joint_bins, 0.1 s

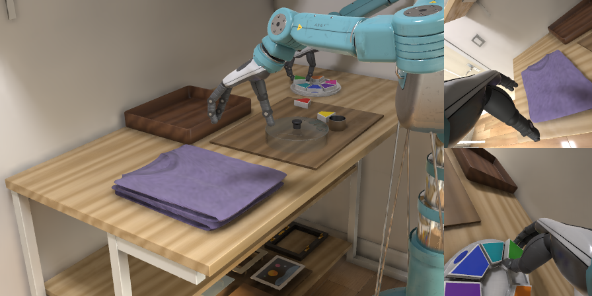R joints 48 64 -73 63 108 -19 -31, 512 -503 44, 8 2 -100, 98 16 8, 36, tips 14 20 124, 21 71 125, 4 71 126. L joints 20 85 -25 123 57 -56 43, 430 390 233, 0 0 -100, -100 0 0, 96, tips 15 12 123, 21 -106 124, 4 -106 125. Torso joints 386. Base. Camera 55 1531 698, 32 -86 -40, -94 -33 -4

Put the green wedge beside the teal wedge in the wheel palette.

126 127 129 127 129 129 126 55 128 128 128 128 128 128 128 128 128 128 128 128 128 128 128 128 255 128 128 128 128 128 128 128 128 128 128 128 128 128
